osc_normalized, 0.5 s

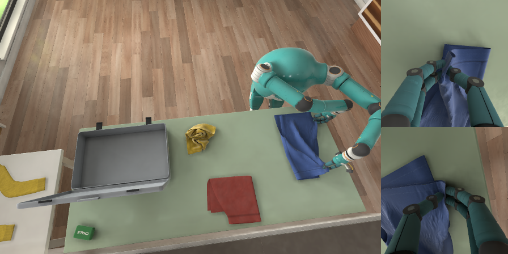R 304 230 18, -3 -16 -99, 21 96 -17, 3, tips 0 -11 146, 12 9 147, -12 10 147. L 662 163 81, 18 -22 -96, 15 -96 24, 0, tips 0 8 146, 12 -6 147, -12 -4 147. Base. Camera 953 -679 1269, -42 -1 -91, -3 100 0

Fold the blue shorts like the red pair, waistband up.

[0.004, 0.006, 0.001, 0.000, 0.000, 0.000, 1.00, 0.000, 0.163, -0.087, 0.000, -0.135, -0.064, 0.000, -0.135, -0.063, 0.000, 0.000, 0.000, 0.000, 0.000, 0.000, 1.00, 0.000, 0.000, 0.000, 0.000, 0.000, 0.000, 0.000, 0.000, 0.000, 0.000, 0.000, 0.000]
